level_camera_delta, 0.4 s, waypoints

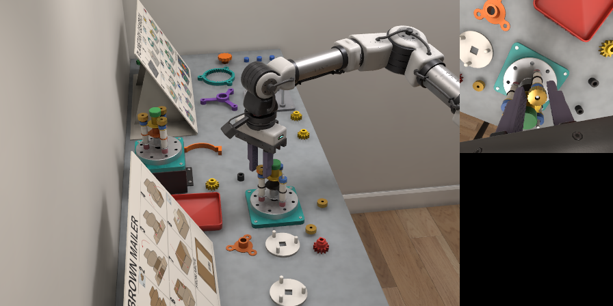R 49 816 1170, 0 100 0, -74 0 67, 29. Base. Camera 1740, -1 55 83, 100 3 0

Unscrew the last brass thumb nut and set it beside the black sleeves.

R498500505500606500509 B500500500
